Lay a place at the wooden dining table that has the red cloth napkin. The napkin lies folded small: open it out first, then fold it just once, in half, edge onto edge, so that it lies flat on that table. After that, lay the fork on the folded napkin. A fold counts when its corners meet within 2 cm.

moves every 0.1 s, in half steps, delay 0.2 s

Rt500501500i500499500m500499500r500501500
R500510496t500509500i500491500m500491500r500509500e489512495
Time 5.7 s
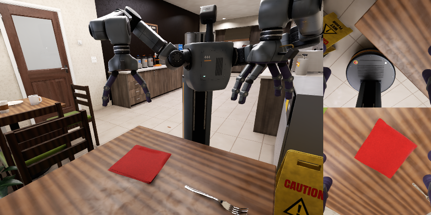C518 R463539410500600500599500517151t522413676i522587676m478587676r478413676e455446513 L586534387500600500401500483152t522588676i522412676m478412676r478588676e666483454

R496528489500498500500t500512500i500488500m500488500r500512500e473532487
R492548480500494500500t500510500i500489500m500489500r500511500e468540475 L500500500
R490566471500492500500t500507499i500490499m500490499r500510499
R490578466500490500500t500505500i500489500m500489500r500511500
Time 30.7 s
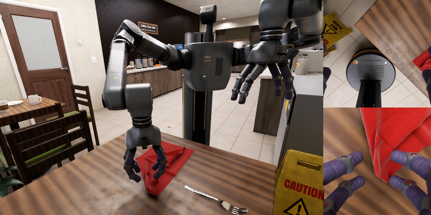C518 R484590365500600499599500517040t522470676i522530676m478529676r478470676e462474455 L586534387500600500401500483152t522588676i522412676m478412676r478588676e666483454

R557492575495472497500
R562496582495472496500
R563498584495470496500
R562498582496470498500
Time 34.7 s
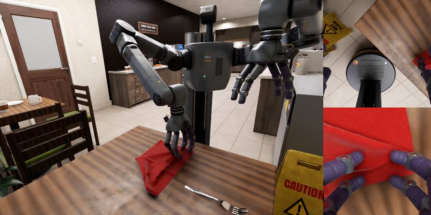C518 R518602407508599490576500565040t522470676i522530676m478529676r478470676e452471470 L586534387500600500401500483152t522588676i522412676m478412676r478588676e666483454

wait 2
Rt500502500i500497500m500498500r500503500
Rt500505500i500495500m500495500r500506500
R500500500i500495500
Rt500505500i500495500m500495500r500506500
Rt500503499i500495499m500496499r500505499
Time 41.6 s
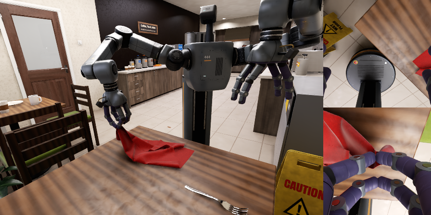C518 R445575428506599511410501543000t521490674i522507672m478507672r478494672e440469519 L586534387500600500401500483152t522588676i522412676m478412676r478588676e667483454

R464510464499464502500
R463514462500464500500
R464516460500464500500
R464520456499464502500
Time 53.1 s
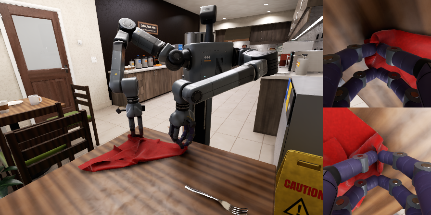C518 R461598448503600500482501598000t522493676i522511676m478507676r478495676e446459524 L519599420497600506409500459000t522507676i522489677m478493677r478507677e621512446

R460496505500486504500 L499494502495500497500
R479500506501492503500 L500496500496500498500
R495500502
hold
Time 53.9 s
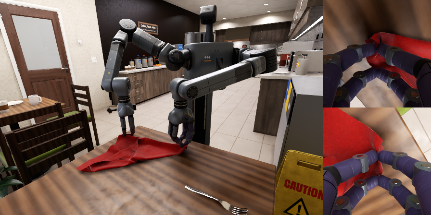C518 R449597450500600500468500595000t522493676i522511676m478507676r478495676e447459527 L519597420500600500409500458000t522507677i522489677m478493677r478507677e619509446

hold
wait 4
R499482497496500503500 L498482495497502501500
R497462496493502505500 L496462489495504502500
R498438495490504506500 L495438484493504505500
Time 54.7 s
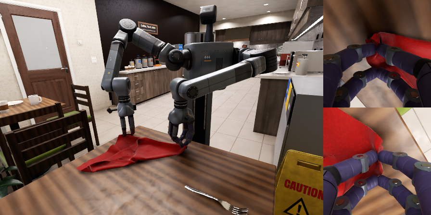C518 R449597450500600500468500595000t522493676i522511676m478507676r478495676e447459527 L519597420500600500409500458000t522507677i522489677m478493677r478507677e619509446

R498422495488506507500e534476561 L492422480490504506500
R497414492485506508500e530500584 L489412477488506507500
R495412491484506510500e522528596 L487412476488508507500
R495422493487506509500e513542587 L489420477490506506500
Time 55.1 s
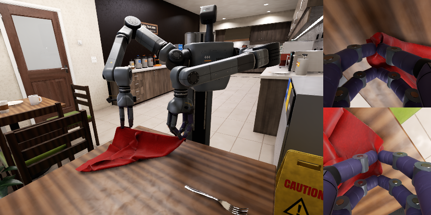C518 R448582448494599491471507595000t522493676i522510676m478507676r478495676e453454537 L517582415496600494408494462000t522507677i522490677m478493677r478507677e621503446

R496432494488506507500e509544569 L490430480491504505500
R498438495490506506500e499560562 L494436481491504505500t500483492i500525488m500527486r500474486
R503444499493504505500e491582560 L498442490493504505500t500484492i500523489m500524487r500476487
R505448507494504504500e489594550 L503448499493504505500
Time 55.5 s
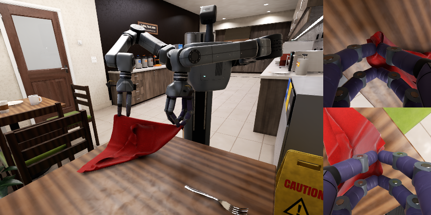C518 R447566446487597481474515595000t522493676i522510676m478507676r478495676e457461555 L514565410491599486407487467000t522507677i522490677m478493677r478507677e623495447

R508448511494504504500e490594542 L505448503491504505500
R514448513496504503500e490594535 L510448507491504505500
R517450520497502501500e492600525 L514450513493504505500
R522450524499502502500e492598516 L518450518494502504500
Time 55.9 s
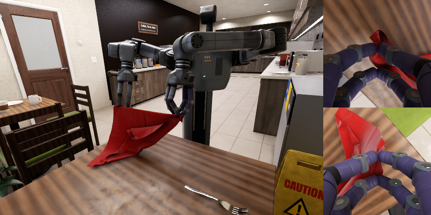C518 R449554447484596476477520595000t522493676i522510676m478507676r478495676e455481568 L515553410487597481406481471000t522508677i522490677m478493677r478507677e626489447

R523444529499504502500e495590511 L520444523491502505500
R528430534496504503500e497580501 L523434529488504505500
R533420541496504503500e496566494 L527424531488504507500
R534416544497504501500e497538496 L529418532488504507500t500483491i500525488m500526486r500474486
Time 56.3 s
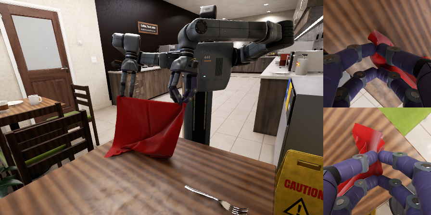C518 R453542453482595474479522595000t522493676i522510676m478507676r478495676e455502572 L518542414482595474407476474000t522508677i522490677m478493677r478507677e634483448

R534418544498504504500 L528420534488504507500t500480490i500529485m500530483r500470483
R535418542501506507500 L527420536488504507500t500483492i500525488m500526486r500474486
R535422542502506510500 L525422535486504506500
R534426539501506512500e486474487 L524426532487504505500
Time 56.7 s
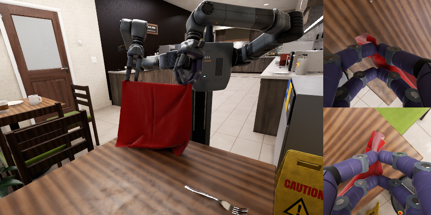C518 R460523462479593471481525595000t522493676i522510676m478507676r478495676e455512573 L524524421475591465408467480000t522508677i522490677m478494677r478506677e645474452

R528436534502506510500e484472483 L522438528489504504500t500482491i500526487
R519454525504504506500 L515454519494502504500t500484492i500523489m500524487r500476487
R514472513503502504500 L508472511496502503500
R507486504 L503488504m500525487r500475487
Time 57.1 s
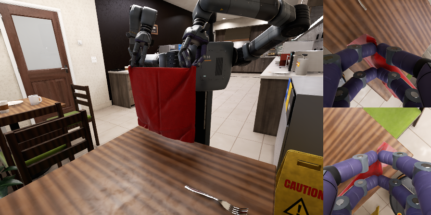C518 R467508471470591473484523596000t522493676i522510676m478507676r478495676e453507570 L529508427470586458409462486000t522508677i522490677m478494677r478507677e653467456

R502496501
L500500500
hold
hold
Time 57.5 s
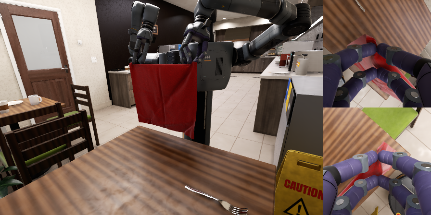C518 R468506472469591474484522596000t522493676i522510676m478507676r478495676e452505569 L530506428470585457409461487000t522508677i522490677m478493677r478507677e655466457

hold
hold
hold
hold
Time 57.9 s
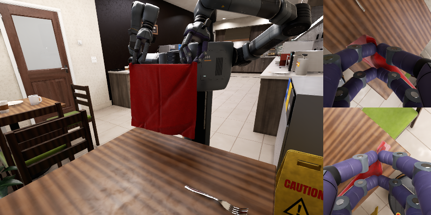C518 R468506472469591474484522596000t522493676i522510676m478507676r478495676e452505569 L530506428470585457409461487000t522508677i522490677m478493677r478507677e655466457

hold
hold
hold
hold
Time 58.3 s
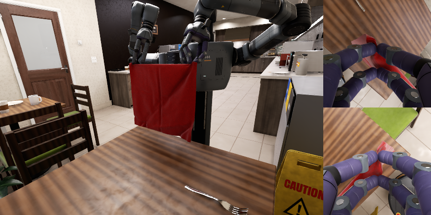C518 R468506472469591474484522596000t522493676i522510676m478507676r478495676e452505569 L530506428470585457409461487000t522508677i522490677m478493677r478507677e655466457

hold
hold
hold
hold
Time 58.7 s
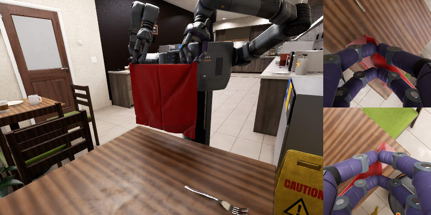C518 R468506472469591474484522596000t522493676i522510676m478507676r478495676e452505569 L530506428470585457409461487000t522508677i522490677m478493677r478507677e655466457

hold
hold
hold
hold
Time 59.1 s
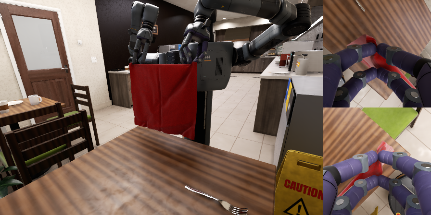C518 R468506472469591474484522596000t522493676i522510676m478507676r478495676e452505569 L530506428470585457409461487000t522508677i522490677m478493677r478507677e655466457

hold
hold
hold
hold
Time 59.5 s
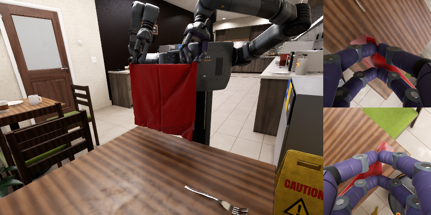C518 R468506472469591474484522596000t522493676i522510676m478507676r478495676e452505569 L530506428470585457409461487000t522508677i522490677m478493677r478507677e655466457

hold
hold
hold
hold
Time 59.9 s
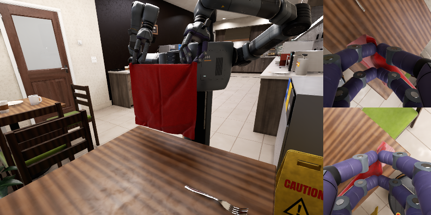C518 R468506472469591474484522596000t522493676i522510676m478507676r478495676e452505569 L530506428470585457409461487000t522508677i522490677m478493677r478507677e655466457

R495516493499498493500 L495518493503500499500
R487536485498498486500 L488536483506500496500
R480546477500498487500 L483548476508500493500
R478550472501498489500 L479552470508500493500
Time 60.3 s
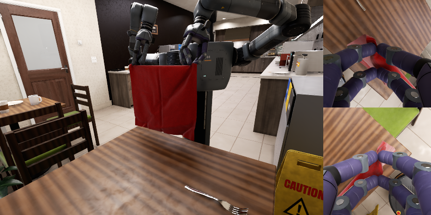C518 R467508471473592473484523596000t522493676i522510676m478507676r478495676e452506570 L529509427470586459409462487000t522508677i522490677m478493677r478507677e654467456

R476550466504500497500 L476550464510500494500
R475550461506502505500 L474548458509498495500
R473550455505502507500e482482478 L472548457505500498500
R469552454505500503500 L470552456502500501500t500481490i500527486m500529484r500472484
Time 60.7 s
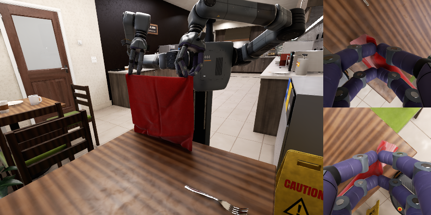C518 R462519464478594475485522596000t522493676i522510676m478507676r478495676e453508571 L524519420475590465407468484000t522508677i522490677m478493677r478507677e647471453

R466554452505500498500 L469554454499500506500t500478488i500531483m500532481r500468481
R466556452504500495500 L469558454497502510500t500475486i500535480m500536478r500464478
R467558450503500495500 L470560452497502512500t500473484i500539476m500540474r500460474
R465558449504500493500 L468560451497500512500t500470482i500542473m500543471r500457471
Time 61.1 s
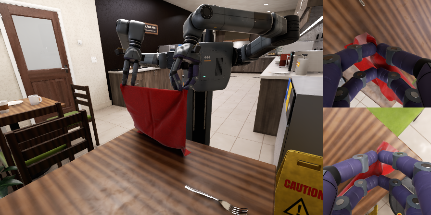C518 R455531454477595480486517598000t522493676i522510676m478507676r478495676e449504566 L517531411473590467407467484000t522507676i522490676m478494677r478506677e640478450

R465558449504500493500e476500464 L468560451497500512500t500469481i500544472m500544469r500456469
R463558448504498493500 L468560451495502511500
R463558448504498493500 L468560451495502511500
R465558449503500495500 L470560452497500512500
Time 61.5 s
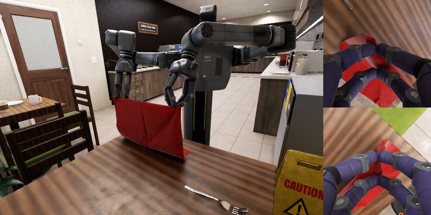C518 R448545443483597484486514598000t522493676i522510676m478507676r478495676e444501558 L510545400466588465410460485000t522507676i522490676m478494677r478506677e636487447

R467558450503500495500 L468560451497500512500
R465558449504500493500e479502452 L468558451497500512500
R463558448504498493500e480506450 L469558454496502513500i500543472
R463556448503498495500e482508446 L471556455493500514500
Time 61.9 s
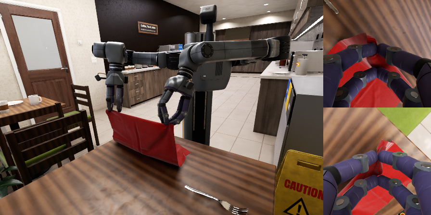C518 R440558432489599487486511598000t522493676i522510676m478507676r478495676e439500548 L502558389460584464413453486000t522507676i522490676m478494677r478506677e630497446

R467554450504498495500e483504447 L474552458492498516500
R468554451504496497500e485506439 L475550461490498520500
R467554450504496497500 L476548464489498522500
R467554450504496497500 L476546464489498522500
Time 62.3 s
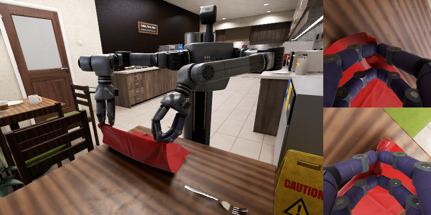C518 R432571422494599491485508599000t522493676i522511676m478507676r478495676e435501535 L495570379451578461419443488000t522507676i522490676m478494677r478506677e626507446

R467554450504496497500 L476548464489498522500
R467552450504494497500 L476548464489496523500
R467554450504494497500 L476546464489496523500
R468554451504496497500 L476546464489498522500
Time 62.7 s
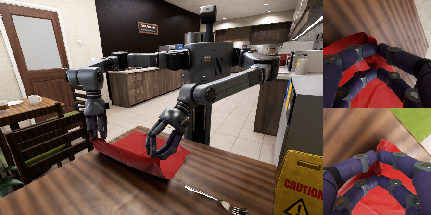C518 R424583411497600495482505598000t522493676i522511676m478507676r478495676e432503521 L489581371441567455428431492000t522507676i522490676m478494677r478506677e623517447

R467552453504496497500 L476544464489498522500
R470546456503496499500 L476540468492498521500
R478536467503496499500 L484530474492498516500
R486522478 L491520482495498511500
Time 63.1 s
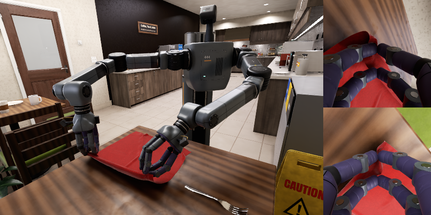C518 R417595401500600499479501598000t522493676i522511676m478507676r478495676e432505506 L483590363432553450440420496000t522507676i522490676m478494677r478506677e617530450

R494508490 L497508492496498507500t500471483i500540475m500541472r500459472
R501500498499500502500 Lt500474485i500537479m500538476r500462476
R502498501 Lt500479489i500529485m500530483r500470483
Lt500484493i500522490m500524488r500476488
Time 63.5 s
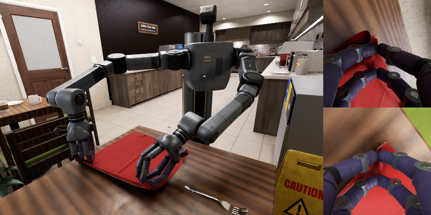C518 R414599396501600500477500597000t522493676i522511676m478507676r478495676e433507498 L481594360429547448446416498000t522507676i522490676m478494677r478506677e612539454

L501500498t500484492
R501496503 L500498500
R506484510499502502500 L504488506499500497500
R513468520 L510476512499500493500
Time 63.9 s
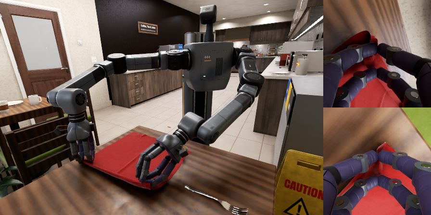C518 R414599396500600500477500597000t522493676i522511676m478507676r478495676e433507498 L481594360429547447446416498000t522508677i522490676m478493677r478507677e612539454

R521450530497504501500 L514464516498502490500t500482491i500525488m500527486r500473486
R527440536495506502500e492494561 L516456521498502490500
R527436540496508503500 L518454522499502488500t500479489i500529485m500531483r500470483
R527436540496508503500 L517452524500502487500t500476487i500532482m500534479r500466479
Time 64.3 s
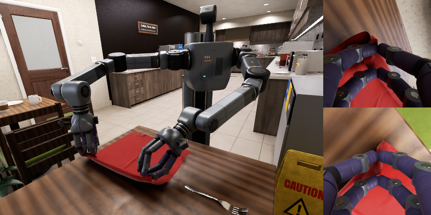C518 R418591401499600498480502598000t522493676i522511676m478507676r478495676e432505504 L483589363431550447442419499000t522508677i522490676m478494677r478507677e616532451

R529440541496506503500 L519456525500502487500t500474485i500536479m500538476r500462476
R531444542497506501500 L522458528501502485500t500471483i500540475m500541472r500459472
R533456547497504501500 L526462537510502480500t500469481i500543472m500544469r500456469
R535470551496502503500e508496562 L532468544519500474500
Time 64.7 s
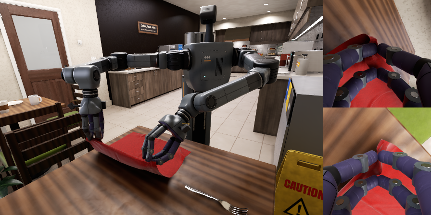C518 R424578410496600494485505599000t522493676i522511676m478507676r478495676e432503518 L487579368436556447434425501000t522508677i522490676m478494677r478506677e623521447

R538480554496502503500e510500561 L532474549523502471500
R538482554497502501500e512500562 L532476549522502473500
R538484554497502501500 L532478549522502473500
R538490554497500501500 L534482548522502473500
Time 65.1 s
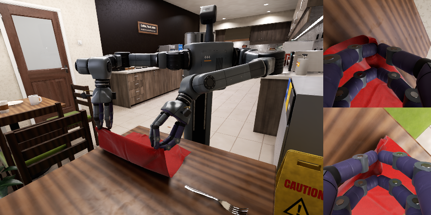C518 R432572421493599491487509599000t522493676i522511676m478507676r478495676e434502532 L494573378447573456421439493000t522508677i522491676m478494677r478506677e627511445

R536504553503500499500 L533500550522500473500
R535518551507500495500 L533516550520500477500
R535530551510500494500 L532530549520500478500
R533536550510500494500e512498526 L533532547520500478500
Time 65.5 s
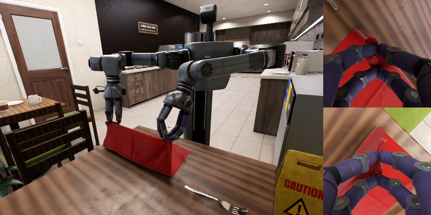C518 R440571433493599490487509599000t522493676i522510676m478507676r478495676e437501544 L503572389463587468411457485000t522508677i522491676m478494677r478506677e627505445

R534534548510500494500e511502523 L532532549520500478500e489500499
R533532547508500493500e511504523 L531530546519500480500e488498501
R526526537507500495500 L524524536514500485500
R518520527506500496500 L515520528511502487500t500471483i500540475m500541472r500459472
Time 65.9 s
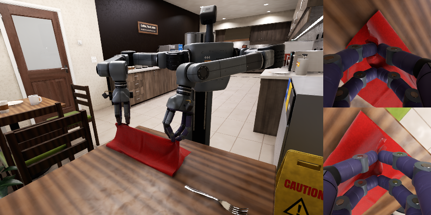C518 R448578444498600497487503599000t522493676i522511676m478507676r478495676e440501550 L510579400477595480406473480000t522508677i522491676m478494677r478506677e626505445

R509510513 L509510513t500474485i500536479m500538476r500462476
Lt500479489i500528485m500530483r500470483
Lt500484492i500522490m500524488r500476488
hold
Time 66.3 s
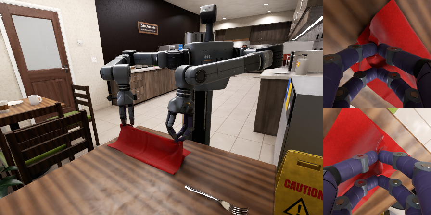C518 R451582449500600500487500599000t522493676i522511676m478507676r478495676e441500553 L514582405484598487404481480000t522508677i522491676m478494677r478506677e625505446

L500500500
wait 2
R502500501 L502502501501500498500
R510510512 L508510511504500495500
R515522523500502500500 L514520522505500494500
R520528532 L517526528506500492500
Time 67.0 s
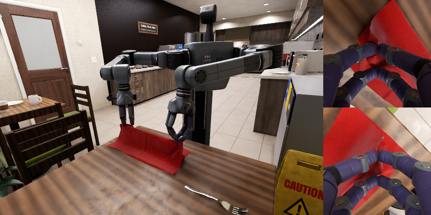C518 R451582449500600500487500599000t522493676i522511676m478507676r478495676e441500553 L514582405484598487404482480000t522508677i522491676m478494677r478507677e624505446

R524532538 L520530532510500489500
R524534538 L520532532511502487500
R524534536500502500500e517500528 L520534532510502489500
R524532534 L518532531510502489500
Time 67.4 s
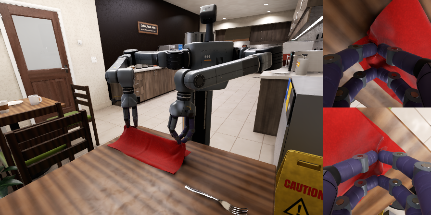C518 R455588455500600500488500599000t522493676i522511676m478507676r478495676e444499558 L517588411491599492403489479000t522508677i522491676m478494677r478507677e624507446

R520530532 L516530526508500488500
R512526521 L512526517
R504524511 L505524509504500497500
R499522502 L503522499
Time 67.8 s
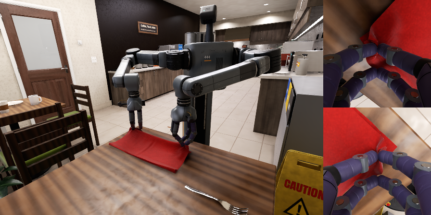C518 R460595462500600500489500599000t522493676i522511676m478507676r478495676e448498563 L522595418499600499402499479000t522508677i522491676m478493677r478507677e623510446

R496522498e495510493 L500522496
R495522497 L498522495
R495520497 L500520496
R498512499 L502512496
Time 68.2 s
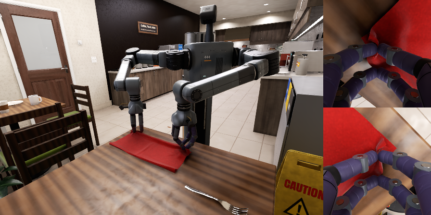C518 R461600464500600500489500599000t522493676i522511676m478507676r478495676e447498562 L522600418500600501402500480000t522508677i522491676m478494677r478507677e622512446

L501504498
Lt500480490i500526487m500529484r500472484
Rm500457471 L501504498498500499500t500477488i500530484m500533481r500468481
Rt500531482m500458472r500542471 Li500531483m500534480r500467480
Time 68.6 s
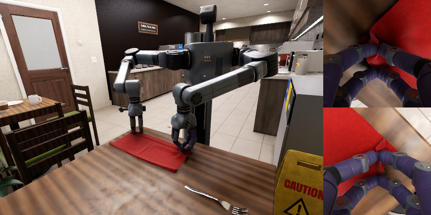C518 R460603463500600500489500599000t522493676i522511676m478507676r478495676e446499561 L522603418500600501402500480000t522508677i522491676m478493677r478506677e621514446

Rt500520488i500469482m500471481r500529481 Lt500486492i500521489m500522487r500478487
Rt500498496i500495494m500497494r500502494 Lt500504497i500499497m500499496r500502496
Rt500483499i500514499m500517499r500481499 Lt500517499i500484500m500482499r500518499
Rt500481501i500518501m500519501r500480501 Lt500518500i500480501m500480500r500521500
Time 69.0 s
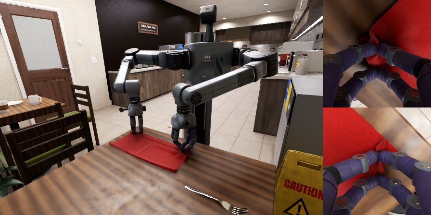C518 R460603463500600500489500599000t522493676i522510676m478507676r478495676e446499561 L522603418500600501402500480000t522508677i522491676m478494677r478506677e621514446

Rt500484502i500518503 Lt500516501i500484502r500520501
Rt500494501i500508501r500492501 Lt501510501i500490501m500493500r500515501
Rt500499500i500504500r500495500 Li500494501
Ri500503501r500496501 Lt500502500i500499500m500503499r500503500
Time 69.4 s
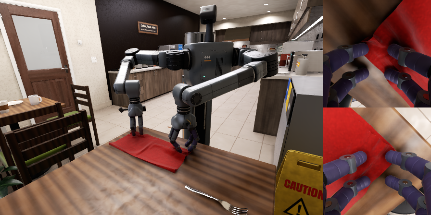C518 R460603463500600500489500599031t522474676i522524675m478524676r478477675e446499561 L522603418500600500402500480032t522526675i522476675m478476676r478524675e621514446

R500502500t500501500 Lt500491498i500513497m500513496r500487497
Rr500497501 L500502500t500481494i500527490m500526490r500472491
L500502500t500473489i500537482m500535483r500461483
R500504500 L500502500t500481493i500525489m500523490r500474490
